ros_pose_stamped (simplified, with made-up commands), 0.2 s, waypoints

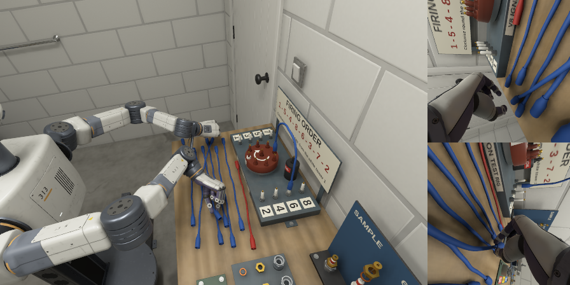R 613 -33 857, -6 -68 -73, 100 -8 -1, 1, tips 4 31 123, 17 50 125, 6 45 62, -10 43 55, -22 42 51. L 641 367 873, 7 68 -73, -100 9 0, 13, tips 15 -27 125, 15 -67 126, 6 -43 74, -10 -41 66, -21 -39 59. Base. Camera 630 -478 1580, 1 74 -67, 99 -10 -10
right_pose: {position: {x: 0.6132, y: -0.0328, z: 0.8570}, orientation: {x: 0.684, y: 0.631, z: -0.272, w: 0.246}}
right_gripper: {position: 0.0010}
right_thumb: {thumb_x: 0.0042, thumb_y: 0.0313, thumb_z: 0.1234}
right_index: {index_x: 0.0171, index_y: 0.0499, index_z: 0.1252}
right_middle: {middle_x: 0.0062, middle_y: 0.0448, middle_z: 0.0624}
right_ring: {ring_x: -0.0098, ring_y: 0.0432, ring_z: 0.0554}
right_little: {little_x: -0.0218, little_y: 0.0419, little_z: 0.0506}
left_pose: {position: {x: 0.6414, y: 0.3665, z: 0.8726}, orientation: {x: -0.625, y: 0.687, z: 0.249, w: 0.274}}
left_gripper: {position: 0.0131}
left_thumb: {thumb_x: 0.0147, thumb_y: -0.0270, thumb_z: 0.1248}
left_index: {index_x: 0.0154, index_y: -0.0667, index_z: 0.1258}
left_middle: {middle_x: 0.0064, middle_y: -0.0434, middle_z: 0.0742}
left_ring: {ring_x: -0.0098, ring_y: -0.0405, ring_z: 0.0656}
left_little: {little_x: -0.0213, little_y: -0.0393, little_z: 0.0591}
base: {forward: 0.0000, left: 0.0000, turn_left: 0.000}

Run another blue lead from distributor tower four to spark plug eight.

right_pose: {position: {x: 0.6253, y: -0.0231, z: 0.8580}, orientation: {x: 0.689, y: 0.627, z: -0.271, w: 0.245}}
right_gripper: {position: 0.0000}
right_thumb: {thumb_x: 0.0105, thumb_y: 0.0475, thumb_z: 0.1191}
right_index: {index_x: 0.0200, index_y: 0.0349, index_z: 0.1190}
right_middle: {middle_x: 0.0062, middle_y: 0.0452, middle_z: 0.0619}
right_ring: {ring_x: -0.0099, ring_y: 0.0433, ring_z: 0.0551}
right_little: {little_x: -0.0222, little_y: 0.0418, little_z: 0.0512}
left_pose: {position: {x: 0.6436, y: 0.3706, z: 0.8705}, orientation: {x: -0.579, y: 0.728, z: 0.230, w: 0.286}}
left_thumb: {thumb_x: 0.0149, thumb_y: -0.0272, thumb_z: 0.1248}
left_index: {index_x: 0.0152, index_y: -0.0664, index_z: 0.1258}
left_middle: {middle_x: 0.0063, middle_y: -0.0435, middle_z: 0.0747}
left_ring: {ring_x: -0.0098, ring_y: -0.0405, ring_z: 0.0653}
left_little: {little_x: -0.0210, little_y: -0.0393, little_z: 0.0591}
base: {forward: 0.0000, left: -0.0001, turn_left: 0.000}
